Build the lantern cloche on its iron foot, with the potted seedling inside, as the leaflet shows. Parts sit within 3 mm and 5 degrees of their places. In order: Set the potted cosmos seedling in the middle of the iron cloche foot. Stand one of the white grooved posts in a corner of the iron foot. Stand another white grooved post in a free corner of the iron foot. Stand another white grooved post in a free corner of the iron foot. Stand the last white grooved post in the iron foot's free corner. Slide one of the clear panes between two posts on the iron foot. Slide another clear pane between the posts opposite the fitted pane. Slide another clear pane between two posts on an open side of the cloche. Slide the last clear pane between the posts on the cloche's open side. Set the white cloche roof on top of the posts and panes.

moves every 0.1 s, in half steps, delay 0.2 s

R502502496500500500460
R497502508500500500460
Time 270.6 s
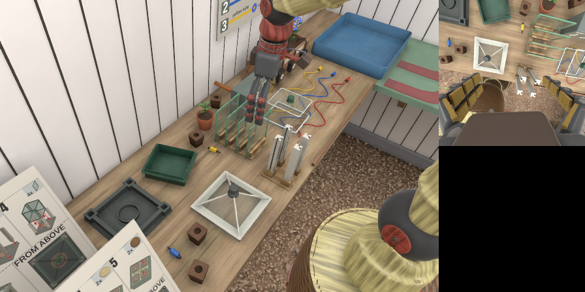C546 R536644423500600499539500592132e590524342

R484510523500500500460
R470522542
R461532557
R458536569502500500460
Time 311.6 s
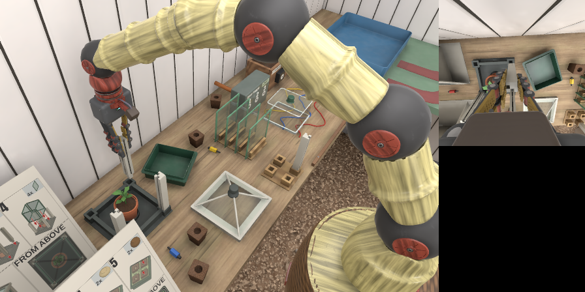C546 R440674411501600500561499579021e530556363

hold
R502506500
R502514500
R502516498
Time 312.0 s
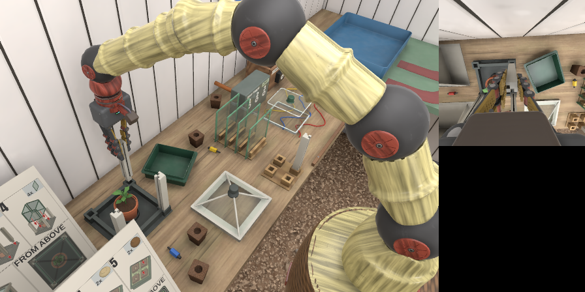C546 R440676411500600500561500579021e529558363

R502514500
R502512500
R504514498
R504516498
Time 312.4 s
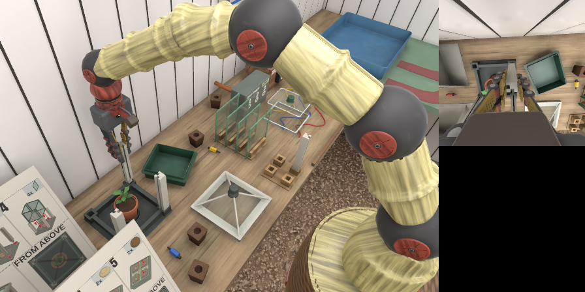C546 R439679411500600500561500579021e528559364

R504518498
R502516500
R502512500
hold
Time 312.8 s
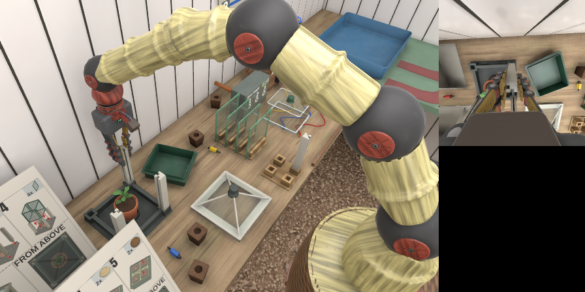C546 R440683411500600500561500579022e527560364

hold
R504502498500500500514
hold
hold
hold
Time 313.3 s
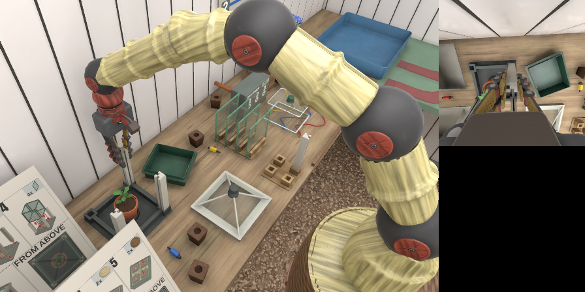C546 R439685411500600500561500579022e527561365

hold
hold
hold
hold
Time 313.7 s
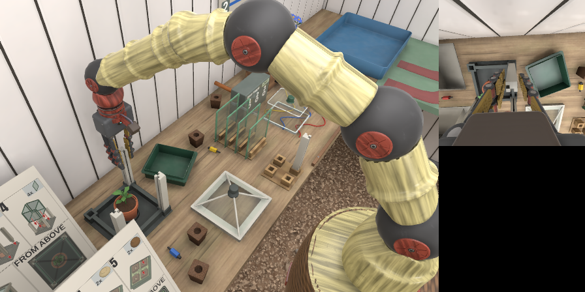C546 R440685411501600500561500579033e527562365

hold
hold
hold
hold
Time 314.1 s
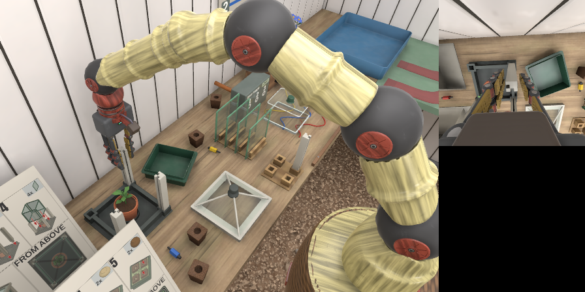C546 R440685411501600500561500579036e527562365

hold
R502480500
R502458498
R502440498
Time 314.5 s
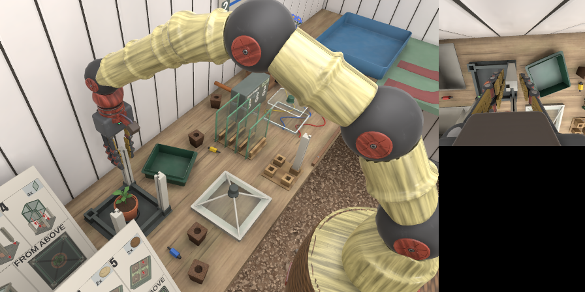C546 R440685411501600500561500579036e527562365

R506436498500498500500
R514436501500494500500
R530440504500488500500
R557450509500482500500
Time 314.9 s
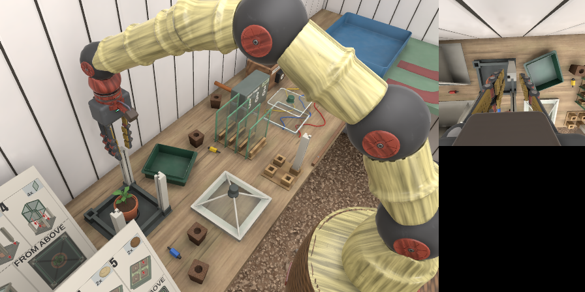C546 R440673411500600500560500580036e530557363

R583458513500478500500
R601468514500472498500
R609474517500468498500
R611482517500466498500
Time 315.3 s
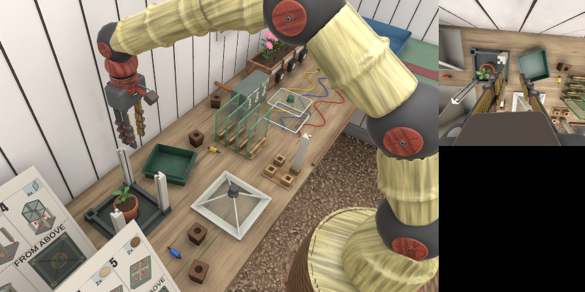C546 R453663413500600500548500588036e540547361

R611486517500466498500
R611490517500464498500
R613492517500462498500
R611492517500462498500
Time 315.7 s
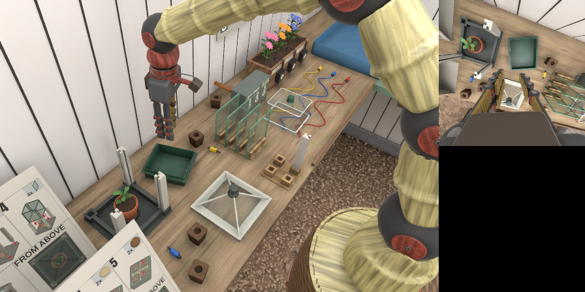C546 R473659416500600501528499596036e555538358

R613494515500462498500
R611496515500462498500
R611496515500462498500
R611496515500462498500
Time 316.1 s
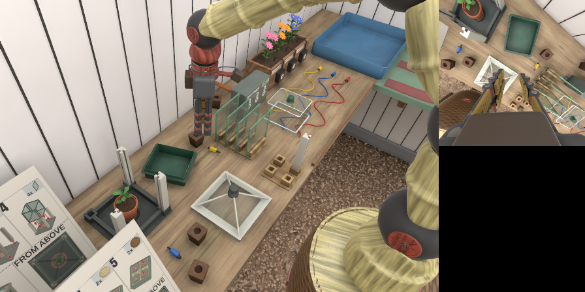C546 R500657420499600500497500600036e569532355

R611498515500462498500
R613500515500462498500
R615502515500462498500
R615504515500462498500
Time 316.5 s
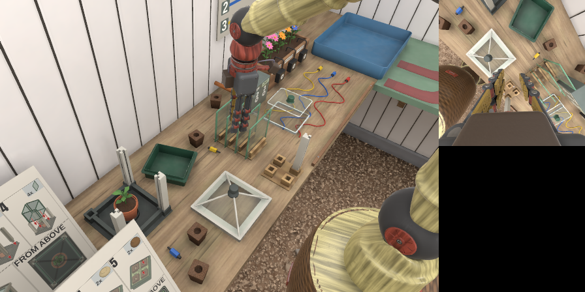C546 R523657423499600500469500595036e581528351

R615506515500462496500
R615508515500464496500
R615512515500466498500
R613518515500468498500
